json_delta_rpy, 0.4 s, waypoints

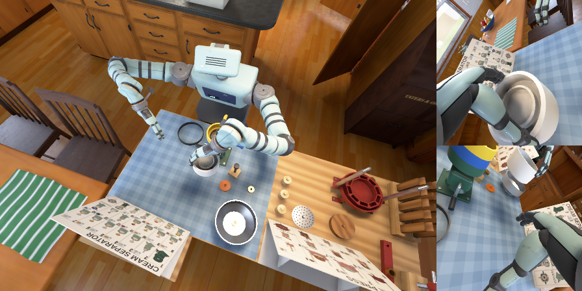R 498 -202 201, 0 0 -100, 58 81 0, 81, tips 13 -30 90, 18 108 91, 3 109 93. L 586 79 255, -1 1 -100, -61 79 1, 81, tips 13 22 97, 18 -96 100, 4 -96 103. Base. Camera 876 213 970, -45 -13 -88, -33 94 3

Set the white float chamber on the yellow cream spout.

{"right": {"position": {"x": -0.6, "y": -0.2, "z": -0.1}, "thumb": {"thumb_x": 0.0, "thumb_y": -0.5, "thumb_z": -0.1}, "index": {"index_x": 0.2, "index_y": -0.4, "index_z": 0.6}, "middle": {"middle_x": -0.1, "middle_y": 0.0, "middle_z": -0.1}}, "left": {"position": {"x": -85.4, "y": 1.8, "z": 50.0}, "rotation": {"roll": 0.1, "pitch": 0.9, "yaw": -10.2}, "thumb": {"thumb_x": -3.7, "thumb_y": -9.3, "thumb_z": 3.0}, "index": {"index_x": 0.0, "index_y": 20.0, "index_z": 5.0}, "middle": {"middle_x": 0.0, "middle_y": 21.4, "middle_z": 2.3}}, "base": {"forward": 0.0, "left": -0.3, "turn_left": 0.0}}
